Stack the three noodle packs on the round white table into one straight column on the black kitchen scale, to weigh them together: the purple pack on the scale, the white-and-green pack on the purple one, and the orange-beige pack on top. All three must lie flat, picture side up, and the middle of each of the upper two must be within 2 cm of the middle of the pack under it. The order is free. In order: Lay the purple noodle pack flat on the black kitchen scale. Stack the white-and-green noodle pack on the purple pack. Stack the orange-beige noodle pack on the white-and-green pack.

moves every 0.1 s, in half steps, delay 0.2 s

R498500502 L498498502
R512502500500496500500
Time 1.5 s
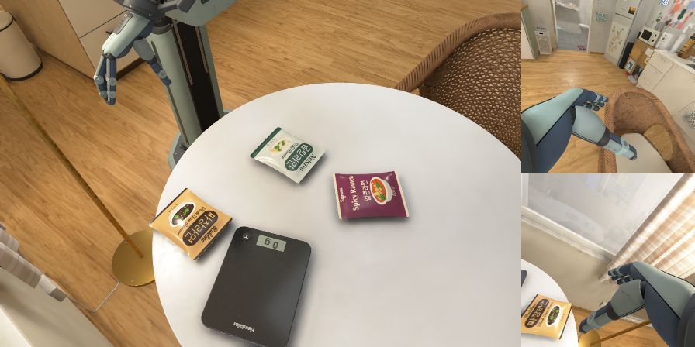C553 R442597371507595470416489446081t513490603i518589604m503590605r489590602e445526464 L595610514555550433434477428081t513510603i518411604m503411605r489410602e506528523

R533506497500490498500
R560510496500484498500
R582516494500478498500
R597520492498472498500
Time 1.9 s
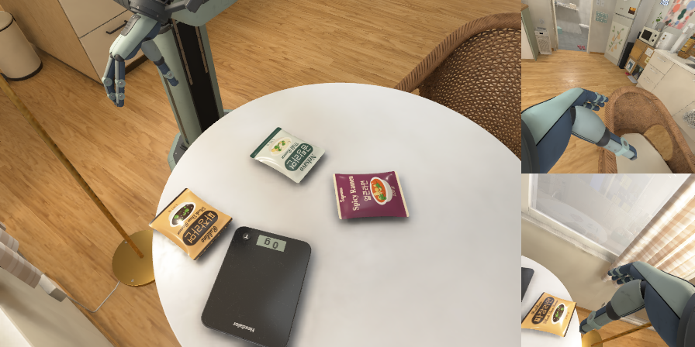C553 R449598371509595471420490441081t513490603i518589604m503590605r489590602e447526463 L595610514555550433434477428081t513510603i518411604m503411605r489410602e506528523

R601520491499470496500
R601518491501472496500e514508466
R601520491501472496500e515510462
R599520490501472496500
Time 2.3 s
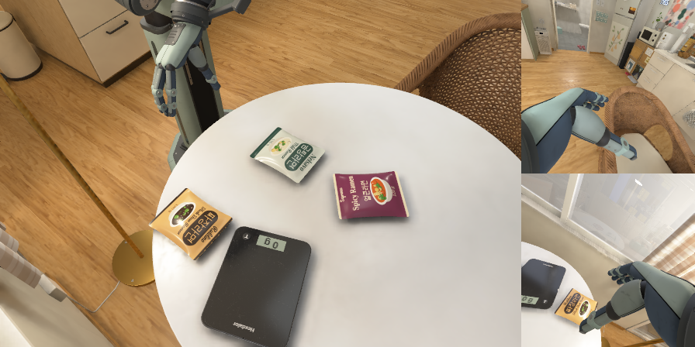C553 R470603369517595473433491426081t513490603i518589604m503590605r489590602e451528459 L595610514555550433434477428081t513510603i518411604m503411605r489410602e506528523

R599520490501472496500
R601518491499472496500
R601518491499470496500
R599518490501472496500
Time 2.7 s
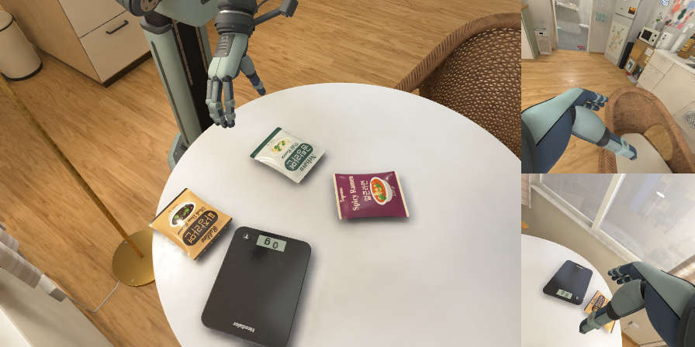C553 R495608367525594478452493413081t513490603i518589604m503590605r489590602e457532453 L595610514555550433434477428081t513510603i518411604m503411605r489410602e506528523

R599520490501472496500
R601520491499472496500
R601520491499470496500
R599518490499470496500
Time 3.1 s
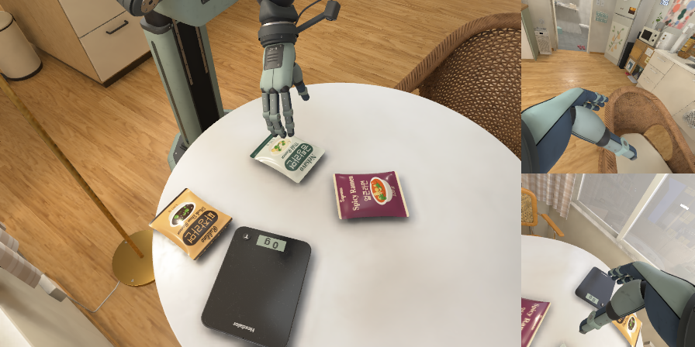C553 R517612365531594485471494405081t513490603i518589604m503590605r489590602e465538447 L595610514555550433434477428081t513510603i518411604m503411605r489410602e506528523

R599518490501472496500
R601520489501472496500
R599520488499472496500
R586516492499476496500
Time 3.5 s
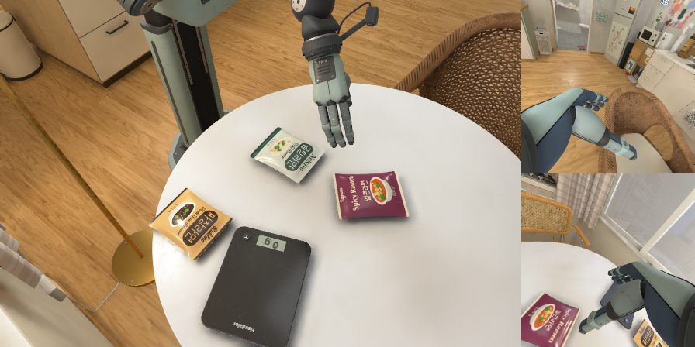C553 R536616363535593491488495401081t513490603i518589604m503590605r489590602e472548439 L595610514555550433434477428081t513510603i518411604m503411605r489410602e505528523

R566512495498480498500
R537506496500488498500
hold
R500498500
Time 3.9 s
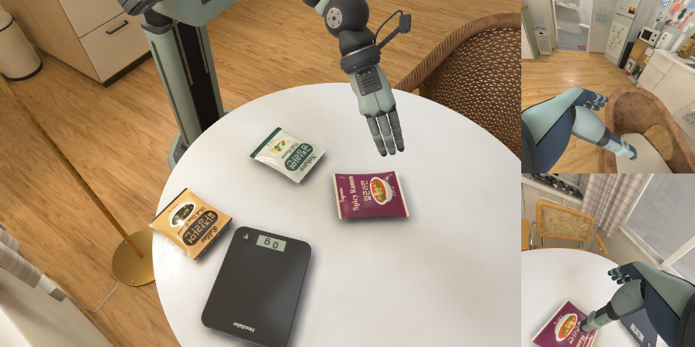C553 R551619361537593497503495400081t513490603i518589604m503590605r489590602e477558434 L595610514555550433434477428081t513510603i518411604m503411605r489410602e505528523

hold
hold
R498504502 L500506500
R496518501e504522501 L498518500e505520497
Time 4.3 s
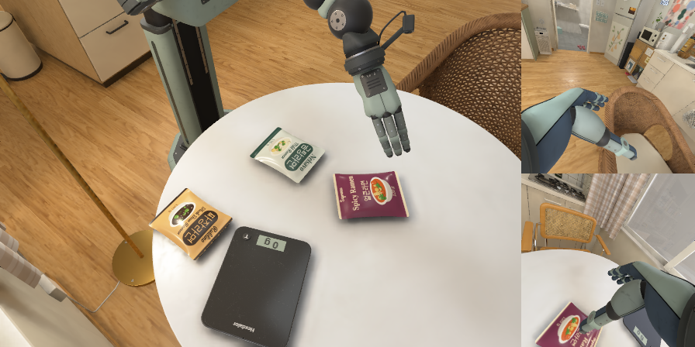C553 R551619362537593497503495400081t513490603i518589604m503590605r489590602e477558434 L595610514555550433434477428081t513510603i518411604m503411605r489410602e505528523

R496536501e504540501 L498536500e505538497
R498548502e504552499 L498548502e505548497
R500550502e503552496 L498550502e509550495
R498548502e503550496 L498546502e507548495
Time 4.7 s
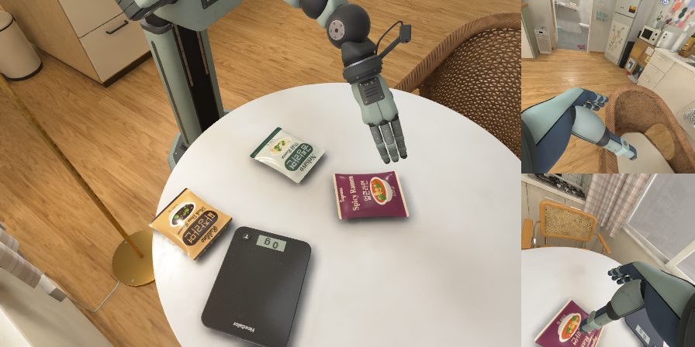C553 R551627362537593496503495400081t513490603i518589604m503590605r489590602e478564434 L595618514555550433434477428081t513510603i518411604m503411605r489410602e507535523

R498536502e500546498 L498536500e500542498
R496518501e500536500 L498520502e492532501
R498504502 Le494516501
hold
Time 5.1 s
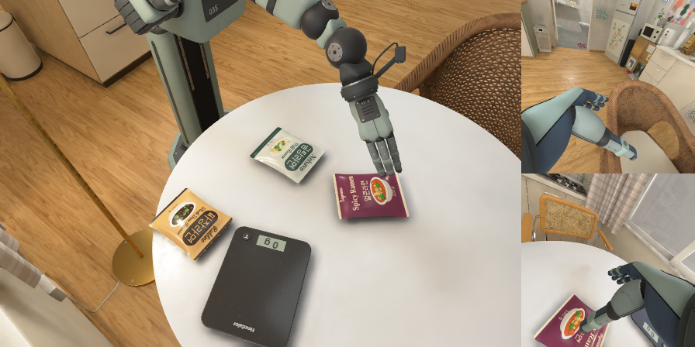C553 R551634362537593497503495400081t513490603i518589604m503590605r489590602e478573434 L595625514555550433434477428081t513510603i518411604m503411605r489410602e506543523

L498498500
hold
hold
R498510502
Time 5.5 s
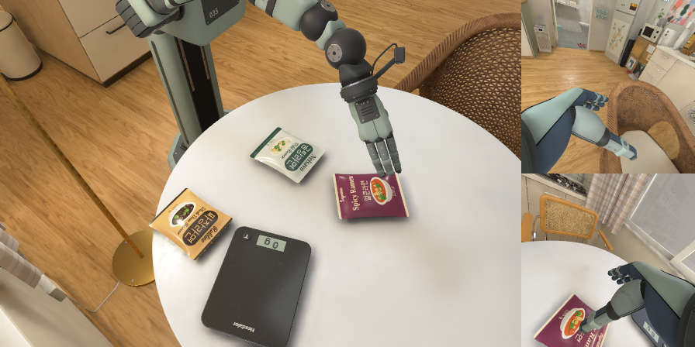C553 R551634362537593496503495400081t513490603i518589604m503590605r489590602e478573434 L595625514555550433434477428081t513510603i518411604m503411605r489410602e506543523

R497524506
R499544508
R498560510498502500500
R500570512
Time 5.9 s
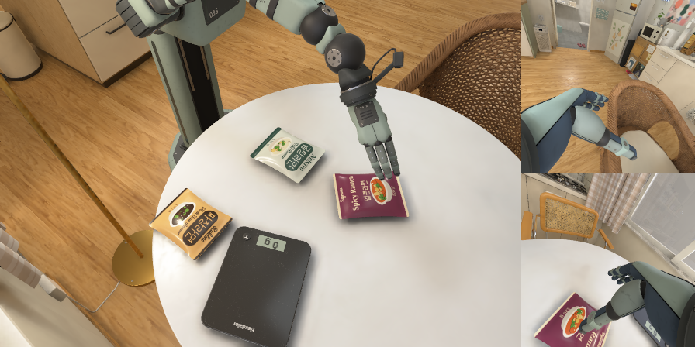C553 R551639362538593497503495400081t513490603i518589604m503590605r489590602e479575434 L595625514555550433434477428081t513510603i518411604m503411605r489410602e506543523

R500570512500502500500
R498562510500502500500
R499550508
R497532506500502500500
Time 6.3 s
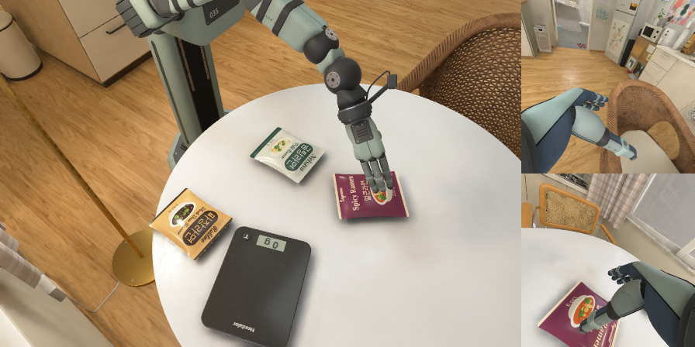C553 R552655365537593495501494400081t513490603i518589604m503590605r489590602e482581434 L595625514555550433434477428081t513510603i518411604m503411605r489410602e506543523

hold
hold
hold
hold
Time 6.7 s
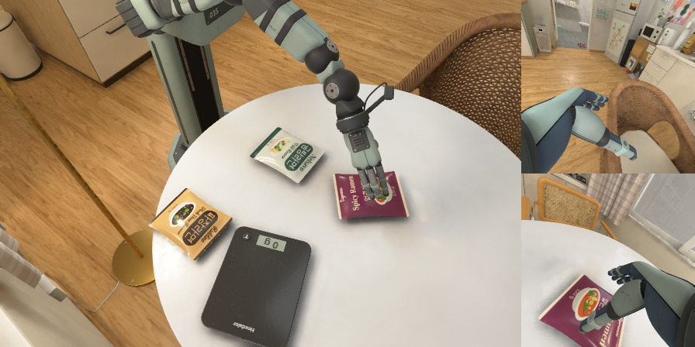C553 R551658365537593495500495400081t513490603i518589604m503590605r489590602e483583434 L595625514555550433434477428081t513510603i518411604m503411605r489410602e506543523

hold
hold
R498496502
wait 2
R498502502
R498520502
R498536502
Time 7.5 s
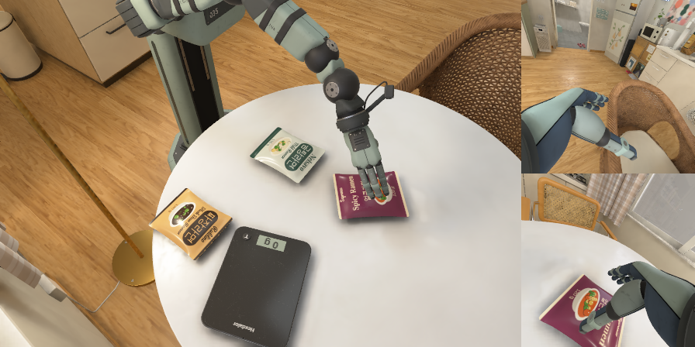C553 R551657365537593495500495400081t513490603i518589604m503590605r489590602e483583434 L595625514555550433434477428081t513510603i518411604m503411605r489410602e506543523

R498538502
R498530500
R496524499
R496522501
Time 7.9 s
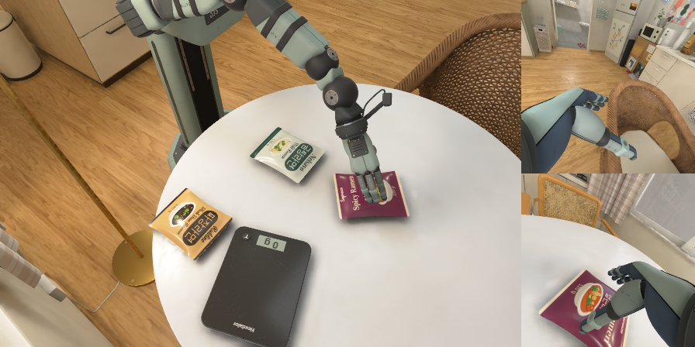C553 R552664365537593495501495400081t513490603i518589604m503590605r489590602e484587433 L595625514555550433434477428081t513510603i518411604m503411605r489410602e506543523

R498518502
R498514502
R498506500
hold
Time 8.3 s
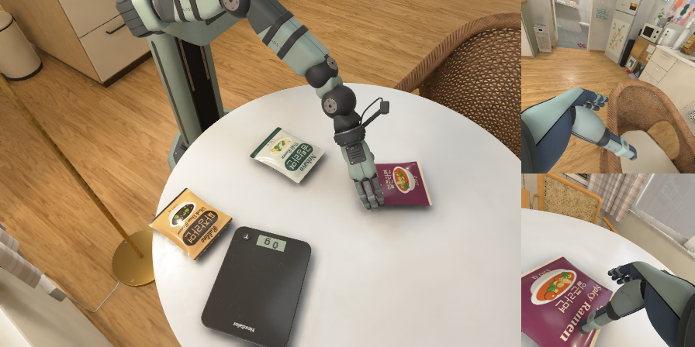C553 R551669365537593495500495400081t513490603i518589604m503590605r489590602e485590432 L595625514555550433434477428081t513510603i518411604m503411605r489410602e506543523

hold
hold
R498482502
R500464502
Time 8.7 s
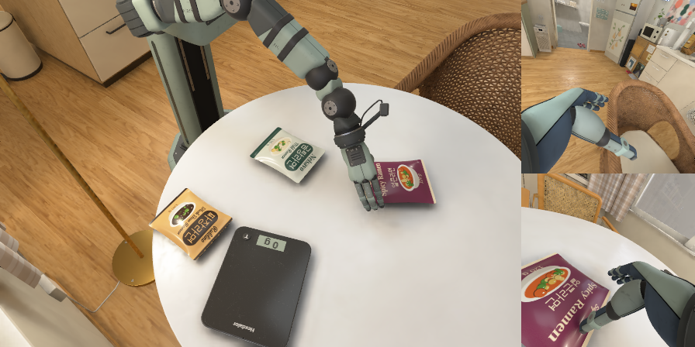C553 R551669365537593495500495400081t513490603i518589604m503590605r489590602e485590432 L595625514555550433434477428081t513510603i518411604m503411605r489410602e506543523

R509446508
R524442514
R548450526498502500500
R565470533500504500500
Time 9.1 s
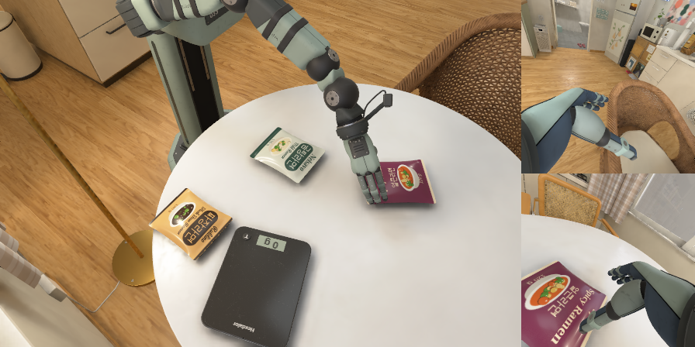C553 R555658367537593495500494400081t513490603i518589604m503590605r489590602e484586434 L595625514555550433434477428081t513510603i518411604m503411605r489410602e506543523

R563482533
R549486524
R524492516
R505496507
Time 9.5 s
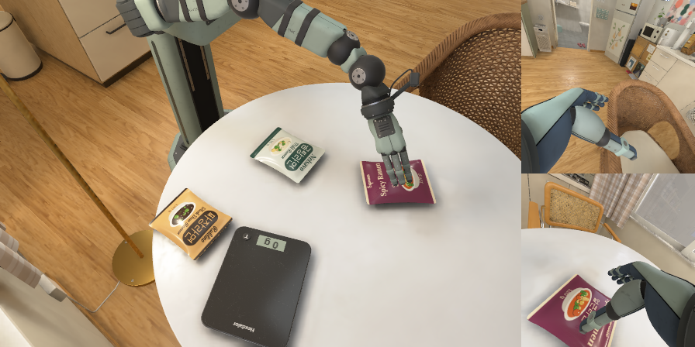C553 R567655373537593495499495400081t513490603i518589604m503590605r489590602e488595437 L595625514555550433434477428081t513510603i518411604m503411605r489410602e506543523

hold
hold
hold
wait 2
R494500499
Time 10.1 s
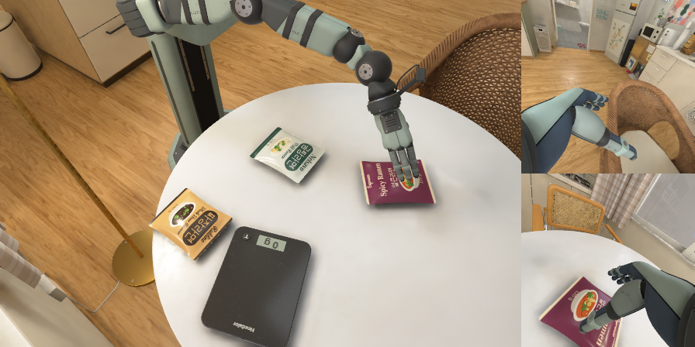C553 R568655373537593494499495400081t513490603i518589604m503590605r489590602e489596438 L595625514555550433434477428081t513510603i518411604m503411605r489410602e506543523

hold
R496498501
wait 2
R498520502
R500542500500502500500
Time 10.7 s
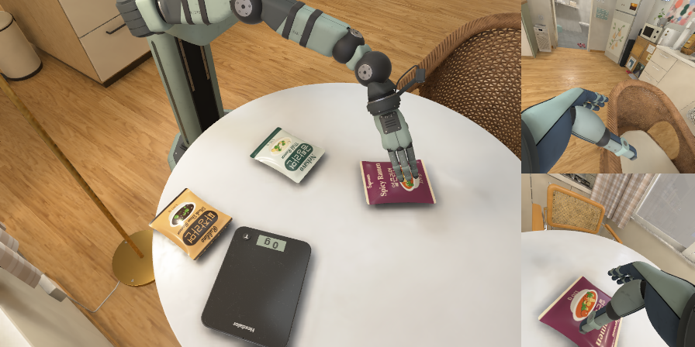C553 R568655373537593494499495400081t513490603i518589604m503590605r489590602e489596438 L595625514555550433434477428081t513510603i518411604m503411605r489410602e506543523

R500550500
R498542500
R496534501
R496526501
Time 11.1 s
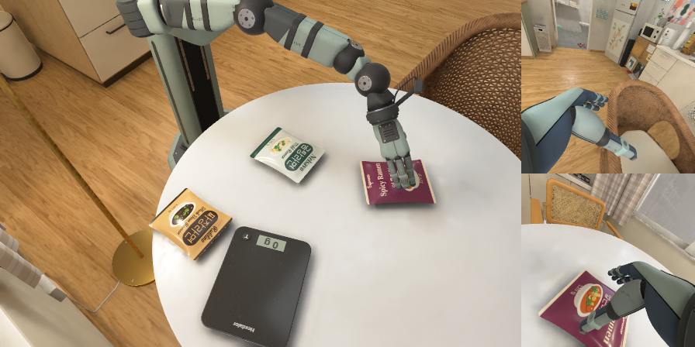C553 R568665373537593494498495400081t513490603i518589604m503590605r489590602e490604437 L595625514555550433434477428081t513510603i518411604m503411605r489410602e506543523

R496520501
R496514501
R496506501
hold
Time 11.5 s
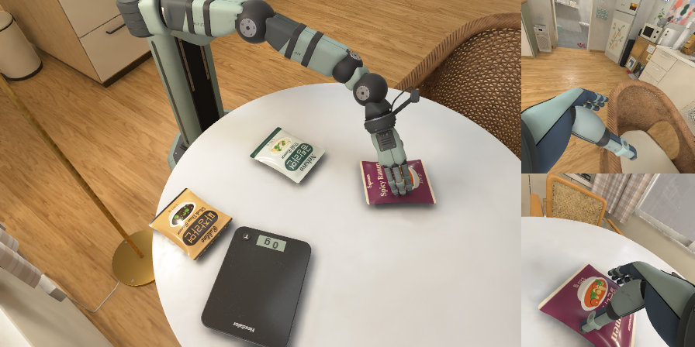C553 R568669373537593494498495400081t513490603i518589604m503590605r489590602e490608436 L595625514555550433434477428081t513510603i518411604m503411605r489410602e506543523

R496500501
hold
hold
R496504501
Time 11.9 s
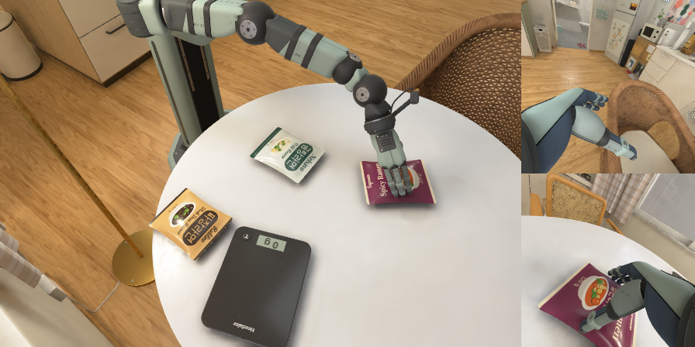C553 R568669373537593494498494400081t513490603i518589604m503590605r490590602e490608436 L595625514555550433434477428081t513510603i518411604m503411605r489410602e506543523

R496508501
hold
hold
Rr499498501
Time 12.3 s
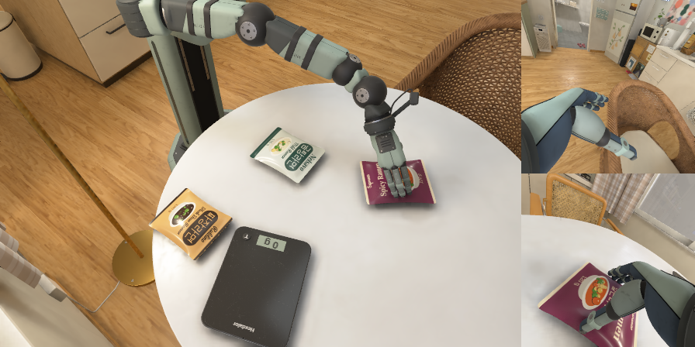C553 R568670373537593494498494400081t513490603i518589604m504590605r490591602e490609436 L595625514555550433434477428081t513510603i518411604m503411605r489410602e506543523

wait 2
R495508503r499497501
R495512503m500499500
hold
Rr499496501
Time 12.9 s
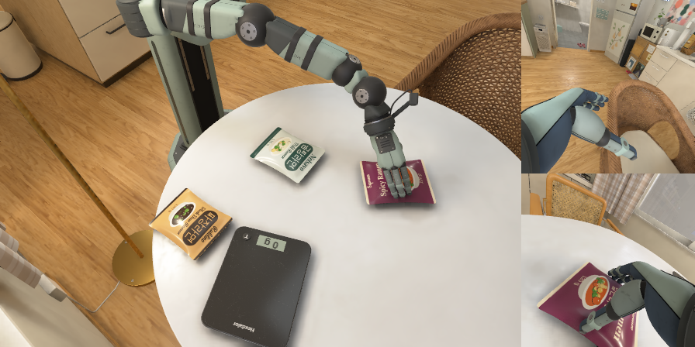C553 R568671373537593493498493400081t513489603i518589604m504590605r490592602e490610436 L595625514555550433434477428081t513510603i518411604m503411605r489410602e506543523

Rm499498501
hold
R494510501r499495501
R483510491
R469508479r498495502
R449508463t498503501
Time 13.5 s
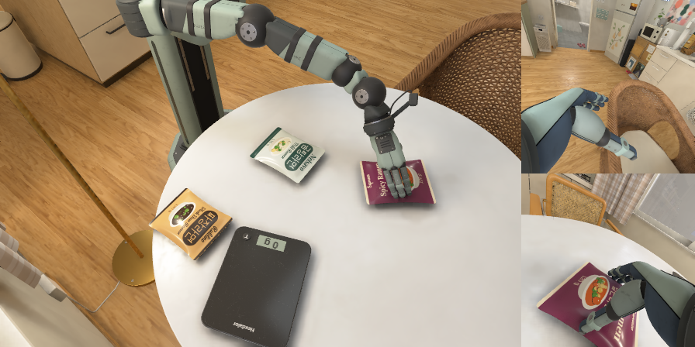C553 R568671373537593493498493400081t513488603i518589604m504590605r490591602e490609436 L595625514555550433434477428081t513510603i518411604m503411605r489410602e506543523

R435506455
R427506451502504498500t497505502
R422506455502506500500t497506502r498497501
R421506460502510500500t497507502e483464481
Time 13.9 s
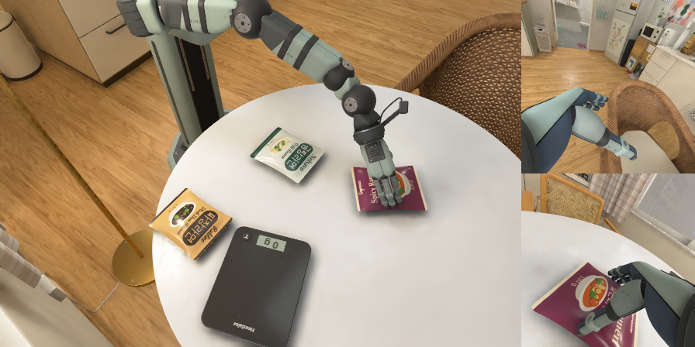C553 R558671365537593493498493400081t514486602i518589604m503589606r490589602e487598431 L595625514555550433434477428081t513510603i518411604m503411605r489410602e506543523

R419506464502514500500
R418506470502518500500t496507502
R415508474502520500500t496507502m500499500
R414508479502520500500t496508502r499497501
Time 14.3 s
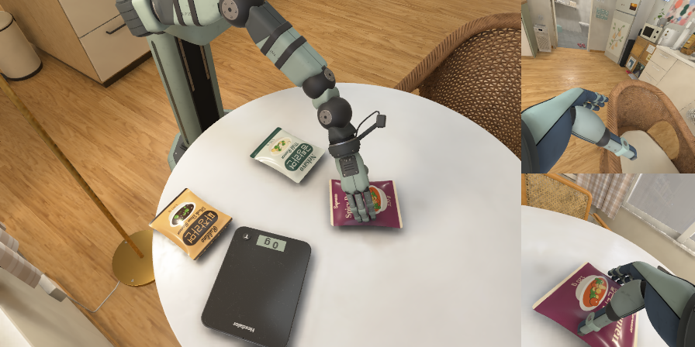C553 R541671356537592489488493401081t514487603i518589604m503590606r489590602e483590428 L595625514555550433434477428081t513510603i518411604m503411605r489410602e506543523

R414508483502522500500
R413508489502522500500t496508502
R412508495502520500500t496508502m500498500
R411508499502516500500
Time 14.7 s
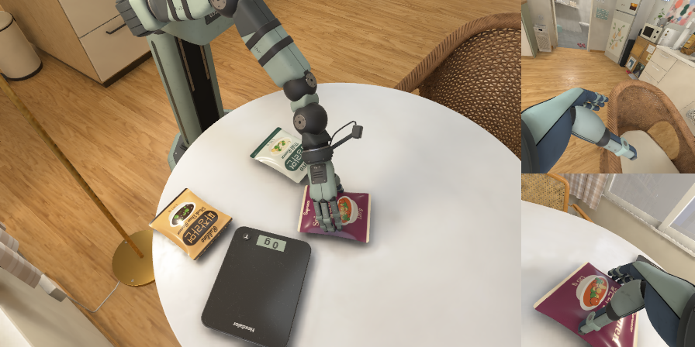C553 R524671352535592484474494404081t514488603i518589604m503590605r489591602e479583426 L595625514555550433434477428081t513510603i518411604m503411605r489410602e506543523

R416508502502512500500r499495501
R433508503502508500500t495508502
R455506503
R475500502t496510502
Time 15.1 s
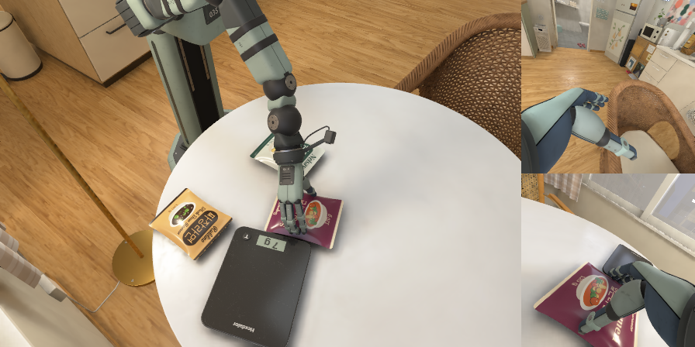C553 R510671352534592482466494406081t513488603i518589604m503590605r490591602e475577424 L595625514555550433434477428081t513510603i518411604m503411605r489410602e506543523

R488492500t498507502i500498501r499497501
R494476499t500509503i500497501m500498500r500498501
R496464501500502502500t501509502i500496501m500498500e499482518
R500466510492502511500t502502501i500498501m500498500r500499500
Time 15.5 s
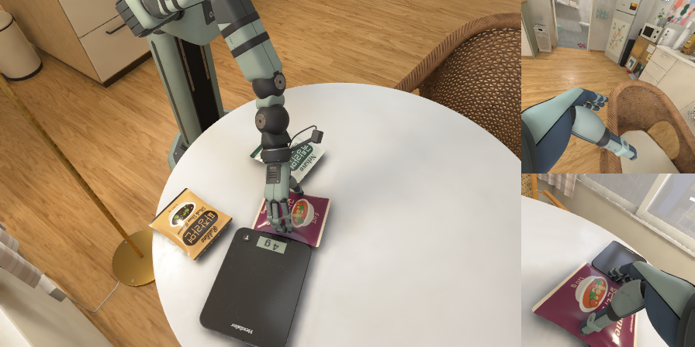C553 R506669353533593482465495406081t511490603i518588605m503588605r489588602e473574425 L595625514555550433434477428081t513510603i518411604m503411605r489410602e506543523

R507476521486504522500t501500500r500500499
R512484526483504530500t501500500i500499500r500497499
R512488526481504529500t500506501i500495501m500498500r500497500e541530543
R510488526481504529500t500500499i500498500m500497500r500498500e535532534
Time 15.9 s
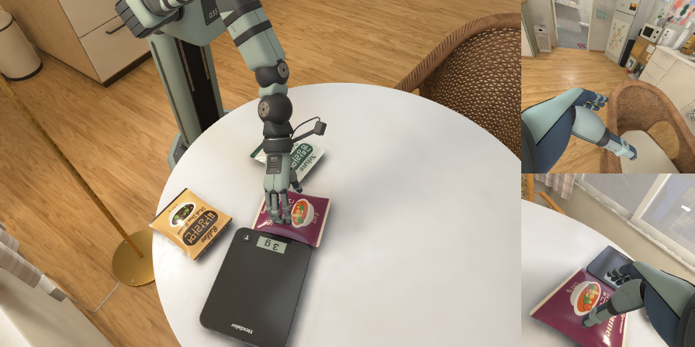C553 R506664355523594476464485408079t513495605i518586605m503587605r489587602e478575434 L595625514555550433434477428081t513510603i518411604m503411605r489410602e506543523

R508490526481506529500t500504500i500498500m500498500r500497500e530536527
R508490526481506529500t500498499i500501499r500499500e530542525
R508492526483504530500t500500499i500499500m500497500r500497500e528544525
R506492523484504526500t500504500i500498500m500498500e523542518
